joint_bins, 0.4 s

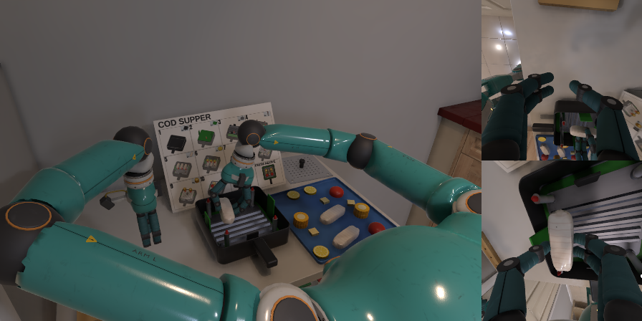R joints 102 30 -61 77 -93 84 -7, 540 72 101, 6 28 -96, -25 -92 -29, 31, tips 0 -24 145, 12 24 146, -12 24 146. L joints 135 85 -110 105 -67 82 36, 467 306 164, 0 0 -100, 100 -8 0, 24, tips 0 20 145, 12 -20 147, -12 -20 146. Torso joints 438. Base. Camera -142 393 712, 75 -40 -52, -47 -88 0

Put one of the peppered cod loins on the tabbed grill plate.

119 122 126 116 131 121 85 33 128 128 128 128 128 128 128 128 128 128 128 128 128 128 128 128 48 128 128 128 128 128 128 128 128 128 128 128 128 128
